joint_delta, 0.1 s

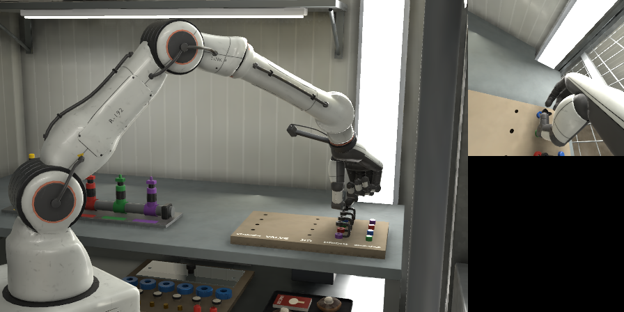R joints 16 37 79 18 39 -56, 793 -131 52, -1 0 -100, 99 17 0, 7, tips 25 46 155, 25 88 157, 9 61 105, -14 57 94, -31 56 84. Torso joints 459. Base. Camera -445 -993 472, 69 70 -19, 71 -70 1

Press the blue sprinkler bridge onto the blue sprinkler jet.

R500499501500499500497t500503500i500497500m500500500r500500500l500500500 B500500500
